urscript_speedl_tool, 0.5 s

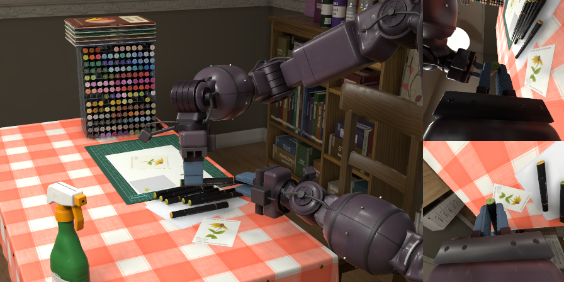R -34 487 1121, 3 97 -26, -11 26 96, 15. L 77 493 1115, -70 7 71, 1 100 -9, 14. Camera 622, 0 34 94, 100 -1 0

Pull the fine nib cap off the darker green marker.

speedl(in_tool([0.000, 0.000, 0.000, 0.00, 0.00, 0.00]), a=5) # right
rq_move(255) # right
speedl(in_tool([0.057, 0.000, -0.044, 0.00, 0.00, 0.00]), a=5) # left
rq_move(254) # left
